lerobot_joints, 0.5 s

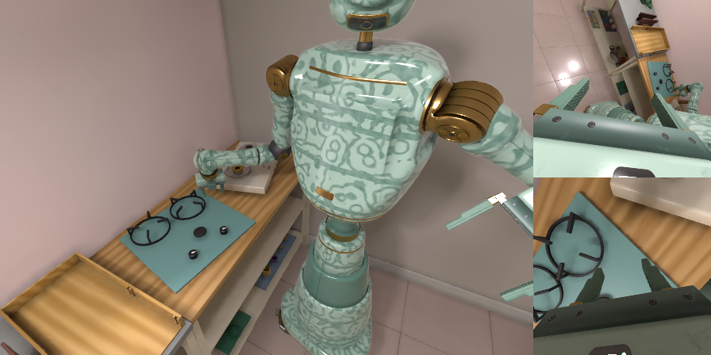R joints -10 11 31 105 41 -124 -47, 221 -502 118, -14 -26 -96, -87 49 0, 66. L joints -35 45 67 140 -108 105 -27, 260 368 463, 53 -52 -67, -31 -85 41, 110. Torso joints 493. Base. Camera 686 335 842, -56 -59 -58, -70 71 -6
{"right_j1.pos": -9.6, "right_j2.pos": 10.5, "right_j3.pos": 30.5, "right_j4.pos": 104.6, "right_j5.pos": 40.9, "right_j6.pos": -124.2, "right_j7.pos": -46.7, "right_grip.pos": 60, "left_j1.pos": -35.1, "left_j2.pos": 44.6, "left_j3.pos": 67.0, "left_j4.pos": 139.5, "left_j5.pos": -108.3, "left_j6.pos": 105.3, "left_j7.pos": -27.2, "left_grip.pos": 100, "t1.pos": 493.1, "forward.pos": 0.0, "left.pos": 0.0, "turn_left.pos": 0.0}

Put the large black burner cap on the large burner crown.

{"right_j1.pos": 6.7, "right_j2.pos": 7.9, "right_j3.pos": 20.1, "right_j4.pos": 91.0, "right_j5.pos": 33.5, "right_j6.pos": -125.1, "right_j7.pos": -38.8, "right_grip.pos": 60, "left_j1.pos": -35.1, "left_j2.pos": 44.6, "left_j3.pos": 67.0, "left_j4.pos": 139.6, "left_j5.pos": -108.3, "left_j6.pos": 105.3, "left_j7.pos": -27.2, "left_grip.pos": 100, "t1.pos": 493.1, "forward.pos": 0.0, "left.pos": 0.0, "turn_left.pos": 0.0}
